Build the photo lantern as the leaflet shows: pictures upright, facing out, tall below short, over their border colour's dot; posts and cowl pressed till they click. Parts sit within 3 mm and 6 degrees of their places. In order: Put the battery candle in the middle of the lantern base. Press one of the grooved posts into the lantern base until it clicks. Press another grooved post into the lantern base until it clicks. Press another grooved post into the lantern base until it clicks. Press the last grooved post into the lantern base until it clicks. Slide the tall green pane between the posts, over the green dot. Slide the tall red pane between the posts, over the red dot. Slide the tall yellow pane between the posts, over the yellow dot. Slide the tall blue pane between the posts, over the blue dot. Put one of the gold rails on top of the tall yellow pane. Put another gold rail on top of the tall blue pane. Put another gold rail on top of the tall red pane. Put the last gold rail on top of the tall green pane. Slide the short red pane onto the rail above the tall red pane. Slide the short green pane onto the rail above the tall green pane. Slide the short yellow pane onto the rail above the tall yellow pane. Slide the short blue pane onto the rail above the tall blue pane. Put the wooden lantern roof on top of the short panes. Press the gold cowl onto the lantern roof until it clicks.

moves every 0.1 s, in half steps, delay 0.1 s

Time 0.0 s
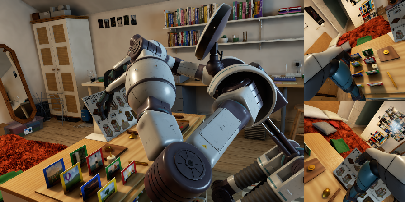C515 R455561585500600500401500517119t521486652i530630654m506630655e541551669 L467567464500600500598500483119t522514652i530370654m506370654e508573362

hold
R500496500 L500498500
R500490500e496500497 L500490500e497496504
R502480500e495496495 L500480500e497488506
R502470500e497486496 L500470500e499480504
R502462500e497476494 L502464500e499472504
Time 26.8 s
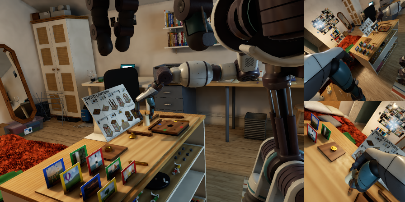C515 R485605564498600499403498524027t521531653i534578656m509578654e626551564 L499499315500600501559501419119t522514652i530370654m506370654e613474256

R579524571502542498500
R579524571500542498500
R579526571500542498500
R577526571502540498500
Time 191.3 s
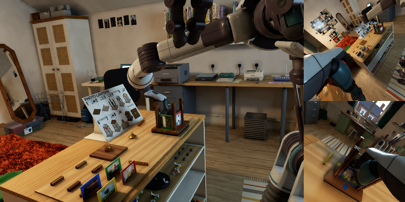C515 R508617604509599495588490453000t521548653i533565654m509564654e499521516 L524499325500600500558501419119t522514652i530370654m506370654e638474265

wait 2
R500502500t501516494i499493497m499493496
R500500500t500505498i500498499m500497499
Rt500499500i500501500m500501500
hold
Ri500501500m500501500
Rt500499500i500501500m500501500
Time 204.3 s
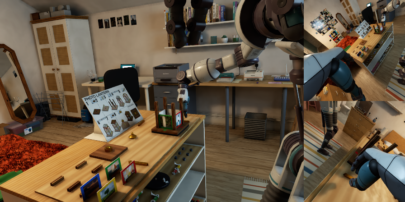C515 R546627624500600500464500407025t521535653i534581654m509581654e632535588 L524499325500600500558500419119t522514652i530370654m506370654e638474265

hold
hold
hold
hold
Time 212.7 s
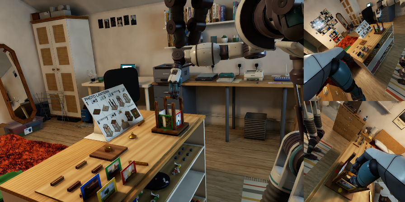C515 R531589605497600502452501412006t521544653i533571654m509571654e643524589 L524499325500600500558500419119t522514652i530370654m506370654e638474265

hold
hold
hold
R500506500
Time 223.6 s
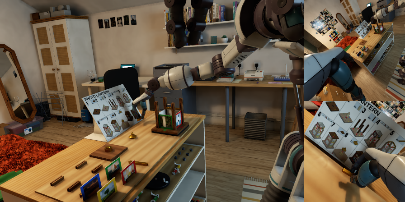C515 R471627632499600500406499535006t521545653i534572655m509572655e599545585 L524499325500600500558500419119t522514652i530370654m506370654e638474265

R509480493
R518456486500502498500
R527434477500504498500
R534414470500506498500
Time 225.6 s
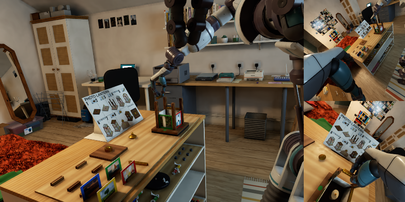C515 R507584602506600501414505550006t521545653i534572655m509572655e623464595 L524499325500600500558500419119t522514652i530370654m506370654e638474265

hold
hold
hold
R500504502500500498500
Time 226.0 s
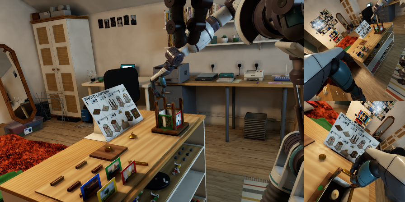C515 R507584602506600501414505550006t521545653i534572655m509572655e623465595 L524499325500600500558501419119t522514652i530370654m506370654e638474265

R500508502499500496500
R500510502
R500510500
R498508498
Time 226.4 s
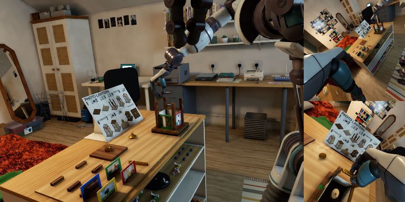C515 R507586602508600500414507550006t521545653i534572655m509572655e622466595 L524499325500600500558500419119t522514652i530370654m506370654e638474265

R497508496
R498506498
R500508500498500502500
R502510502494500503500
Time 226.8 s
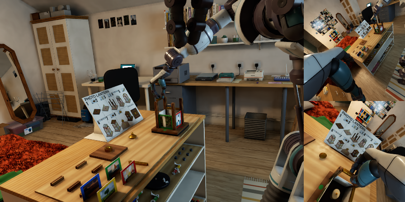C515 R507587602508600500414507550006t521545653i534572655m509572655e622468596 L524499325500600500558500419119t522514652i530370654m506370654e638474265

R502512502491500505500
R502508502
hold
hold
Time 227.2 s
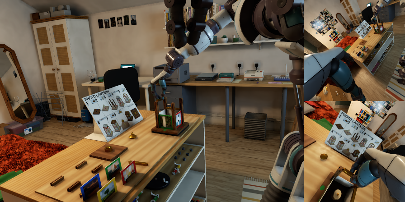C515 R507589602505600496414507550006t521545653i534572655m509572655e622468596 L524499325500600500558500419119t522514652i530370654m506370654e638474265

hold
R500506500500500498500
R500514498
R500532498501500496500
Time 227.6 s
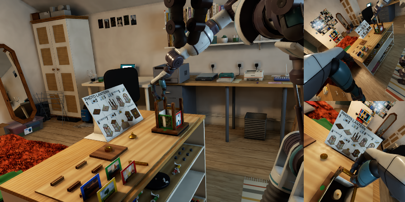C515 R507590602506600496414507550006t521545653i534572655m509572655e622468596 L524499325500600500558500419119t522514652i530370654m506370654e638474265

R500546498
R500562498500498498500
R500564500
R502552500
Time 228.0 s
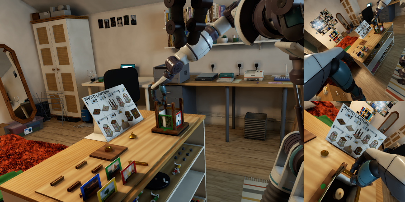C515 R507599602508600496413509549006t521545653i534572655m509572655e622477597 L524499325500600500558500419119t522514652i530370654m506370654e638474265

R500534500
R500520500
R500512498
R500506498
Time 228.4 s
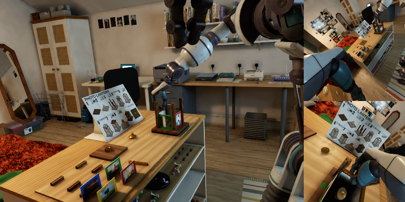C515 R507606602508600496413509549006t521545653i534572655m509572655e621485598 L524499325500600500558501419119t522514652i530370654m506370654e638474265

hold
Rt502517494i498490496
hold
hold
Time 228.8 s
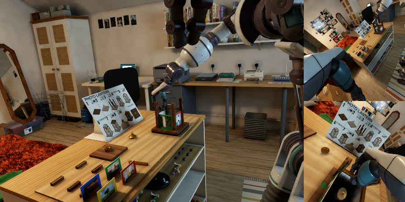C515 R507607602508600496413508549006t521545653i533572654m509572654e621485598 L524499325500600500558500419119t522514652i530370654m506370654e638474265

Rt501508497i499495498m500495498
R502498500t500500501i500500501m500500501
Rt500499500i500501500m500501500
hold
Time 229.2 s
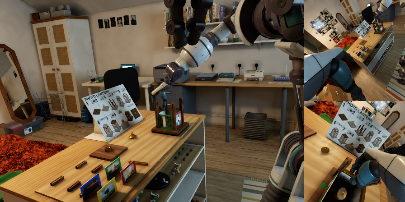C515 R507606602508600496413508549009t521543654i534573655m509572655e621485598 L524499325500600500558500419119t522514652i530370654m506370654e638474265

Rt500500499i500501499m500501499
Rt500499500m500501500
Rt500495500i500505500m500505500
R500496500t500492500i500509500m500509500
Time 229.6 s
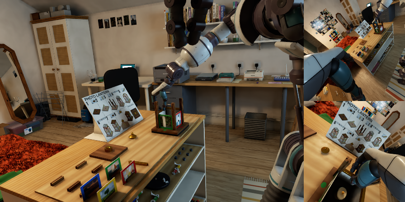C515 R507606602508600496413508549012t521542653i534575654m509574655e621485598 L524499325500600500558500419119t522514652i530370654m506370654e638474265

R500486500i500506500m500506500
R498470500i500502500
R498448500
R500426500
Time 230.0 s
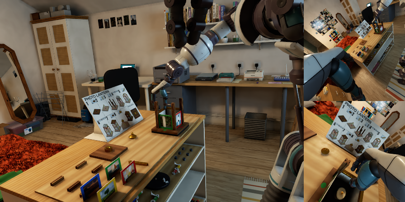C515 R507603602507600496413508549026t521535653i534581654m509581655e621482598 L524499325500600500558500419119t522514652i530370654m506370654e638474265

R500412498
R499412492500498498500
R493428477500492500500
R486448458498482500500
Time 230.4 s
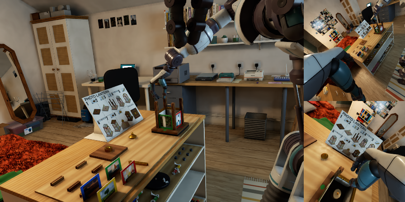C515 R507586601508600497413508548026t521535653i534581654m509581655e622468596 L524499325500600500558500419119t522514652i530370654m506370654e638474265

R477472434498472500500
R469488417498466500500e487510504
R466498405498462502500e485528508
R464498404498460502500e487542510
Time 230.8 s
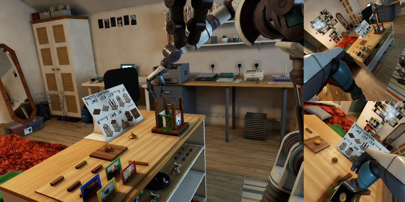C515 R502580587508600498405508530026t521535653i534581654m509581655e621464595 L524499325500600500558500419119t522514652i530370654m506370654e638474265

R467502403498458502500e488560513
R466504405498460502500e492582513
R468502411497464504500
R471506419496466501500e505644507
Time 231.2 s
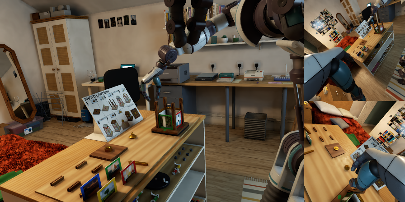C515 R495580568507600500400507502026t521535653i534581654m509581655e619476597 L524499324500600500559500419119t522514652i530370654m506370654e638474265

R471506428497466504500e507668495
R474522426498466502500e494672487
R472530424498466502500e477654479
R473548420498464502500
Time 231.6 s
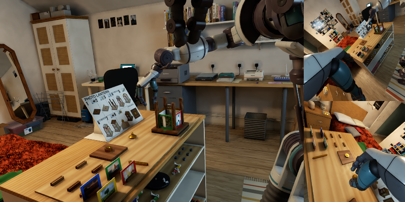C515 R490582553505600500403505478026t521535653i534581654m509581655e619507597 L524499325500600500558501419119t522514652i530370654m506370654e638474265

R469552419498460502500
R470560421498460502500
R470560421498460502500
R472560422500460502500
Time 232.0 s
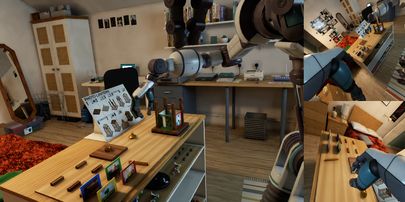C515 R483593536504600500412503452026t521535653i534581654m509581655e611533591 L524499325500600500558500419119t522514652i530370654m506370654e638474265

R473558420500460502500
R472558422497462504500
R472558422497462504500
R472560422498460502500
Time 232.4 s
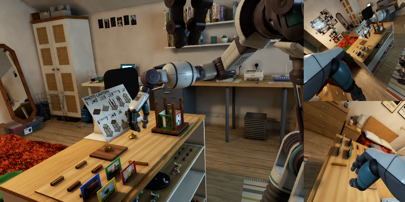C515 R478605520502600500429501430026t521535653i534581654m509581655e599549583 L524499325500600500558500419119t522514652i530370654m506370654e638474265

R472560422500460502500
R472560424500460502500
R473560428500464502500
R478560440498470502500
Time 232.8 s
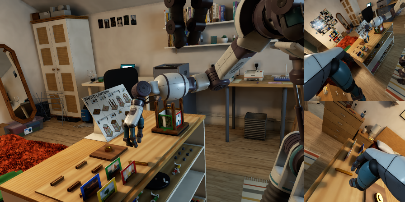C515 R472618505500600500451500413026t521535653i534581654m509581655e587561573 L524499325500600500558500419119t522514652i530370654m506370654e638474265

R486556458500480502500
R493544479500490500500
R499530492500496500500
R500516498
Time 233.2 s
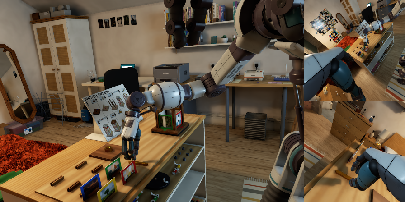C515 R469628497500600500463500407026t521535653i534581654m509581655e579568566 L524499325500600500558500419119t522514652i530370654m506370654e638474265

hold
R500500500
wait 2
R502504500
R504508501
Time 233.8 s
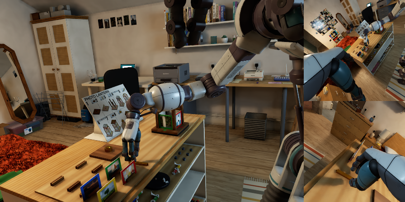C515 R469629497500600499463499407026t521535653i534581654m509581655e579568565 L524499325500600500558500419119t522514652i530370654m506370654e638474265

R506510501500498500500
R504510501
R500512500
R500512500
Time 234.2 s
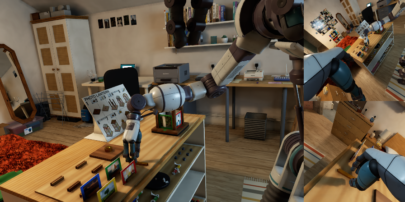C515 R470631497500600499464499407026t521535653i534581654m509581655e580569565 L524499325500600500558500419119t522514652i530370654m506370654e638474265

R500512500
R500510500
R500510500
R500508502
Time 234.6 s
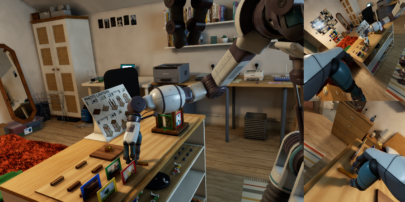C515 R470633497500600499464499407026t521535653i534581654m509581655e580570564 L524499325500600500558500419119t522514652i530370654m506370654e638474265

R500508502
R500506500
R500504500
R500504500
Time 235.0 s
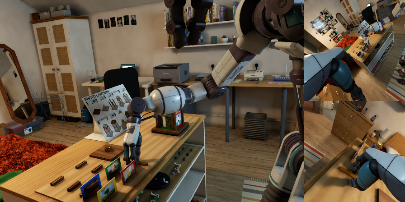C515 R470635497500600499464499407026t521535653i534581654m509581655e580570564 L524499325500600500558500419119t522514652i530370654m506370654e638474265

R500504500
R500506500
R500500500
Rt500501500
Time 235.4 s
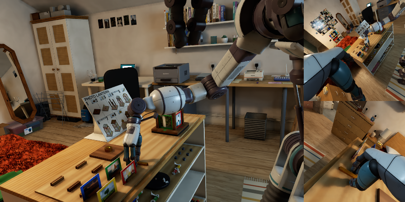C515 R470635497500600500464500407026t521535653i534581654m509581655e580570564 L524499325500600500558501419119t522514652i530370654m506370654e638474265

hold
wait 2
Rt501500500
hold
hold
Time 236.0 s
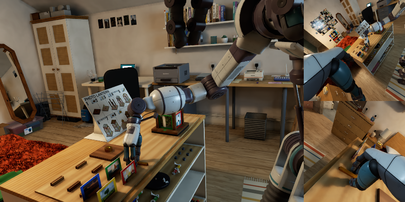C515 R470635497500600500464499407025t522535653i534581654m509581655e580570564 L524499325500600500558500419119t522514652i530370654m506370654e638474265

R500502500t500504500i500498500m500496500
Rt500505500i500496500m500495500
Rt500505500i500496500m500494500
Rt500506500i500496500m500494500
Rt500506500i500496501m500494500
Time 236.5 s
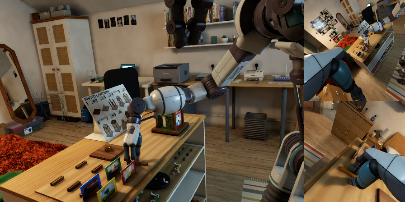C515 R470635497500600500464500407017t522539654i534577654m509575655e580570564 L524499325500600500558500419119t522514652i530370654m506370654e638474265

Rt500506499i500496500m500494499
Rt500507500i500494500m500494500
Rt500502499i500494499m500500499
Rt500505498i500498499m500498499
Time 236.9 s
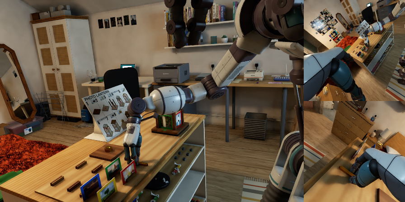C515 R470635497500600500464500407009t522542654i534572655m509570655e580570564 L524499325500600500558500419119t522514652i530370654m506370654e638474265

Rt501512496i499496498m499495497
R500496500t502519494i498494497m499491496
R500488500t502520494i498492497
R498472500
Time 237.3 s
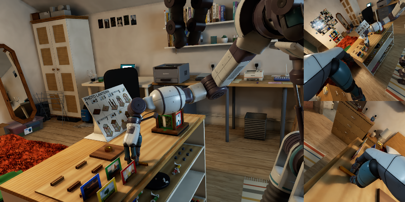C515 R470635497500600500464500407007t522544653i533572654m509570654e580570564 L524499325500600500558500419119t522514652i530370654m506370654e638474265

R500460500t501518494m499491496
R500460500
R500472498
R500486500
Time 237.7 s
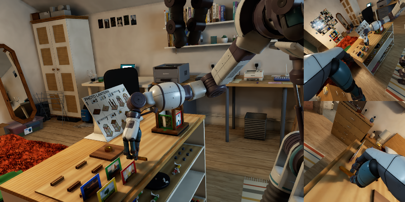C515 R470628497499600500464499407006t522544653i533572654m508570654e579568566 L524499325500600500558501419119t522514652i530370654m506370654e638474265

R500494500
hold
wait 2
R502498502
R505492507500496500500
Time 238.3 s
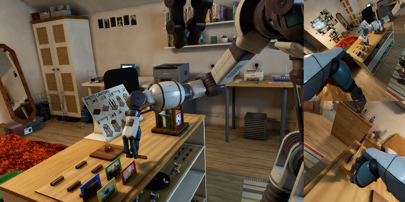C515 R470626497500600499464499407006t521544653i533572654m508570654e579567566 L524499325500600500558500419119t522514652i530370654m506370654e638474265

R510486515500492500500
R522470531500484500500
R534454549500474500500
R542438564498466502500
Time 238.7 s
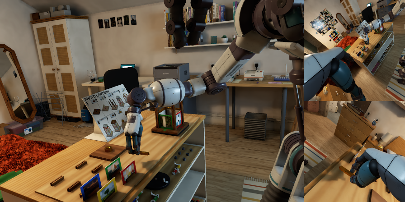C515 R473622501499600500471499404006t521544653i533572654m508570654e580565568 L524499325500600500558501419119t522514652i530370654m506370654e638474265

R549430573498462502500
R552426578498460500500
R550424577500458498500
R550426577500458498500
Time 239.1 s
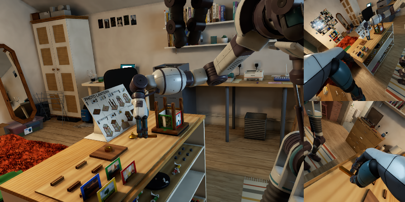C515 R483608516497600498497498400006t521544653i533572654m508570654e585555578 L524499325500600500558501419119t522514652i530370654m506370654e638474265

R550426577498458500500
R552426576498458498500
R552426576500458498500
R552426578500458498500
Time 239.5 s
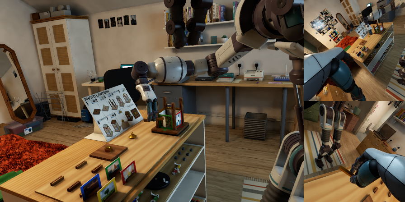C515 R493593531497600497526498404006t521544653i533572654m508570654e590543585 L524499325500600500558501419119t522514652i530370654m506370654e638474265

R552434580500460498500
R555448584500460498500
R559462589500458500500
R562480593500458500500
